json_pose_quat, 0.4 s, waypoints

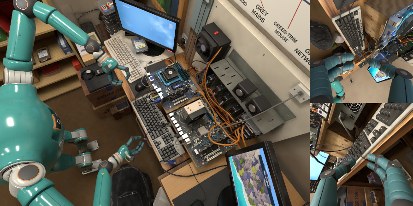R 533 -186 805, 88 36 -31, -1 -64 -77, 26, tips 0 -22 145, 12 21 147, -12 21 147. L 553 107 1002, 43 -64 -63, 81 -4 59, 30, tips 0 24 130, 12 -23 131, -12 -23 131. Base. Camera 530 -395 1776, 16 38 -91, 94 -34 2
{"right": {"position": [0.533, -0.186, 0.805], "rotation": [0.362, -0.779, 0.221, -0.462], "gripper": 0.026, "thumb": [0.000, -0.022, 0.145], "index": [0.012, 0.021, 0.147], "middle": [-0.012, 0.021, 0.147]}, "left": {"position": [0.553, 0.107, 1.002], "rotation": [0.428, 0.719, 0.547, -0.025], "gripper": 0.030, "thumb": [0.000, 0.024, 0.130], "index": [0.012, -0.023, 0.131], "middle": [-0.012, -0.023, 0.131]}, "base": [0.000, 0.000, 0.000]}

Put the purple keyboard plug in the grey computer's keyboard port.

{"right": {"position": [0.524, -0.188, 0.742], "rotation": [0.280, -0.841, 0.007, -0.463], "index": [0.012, 0.021, 0.146]}, "left": {"position": [0.554, 0.107, 1.002], "rotation": [0.427, 0.720, 0.547, -0.024], "index": [0.012, -0.022, 0.131]}}
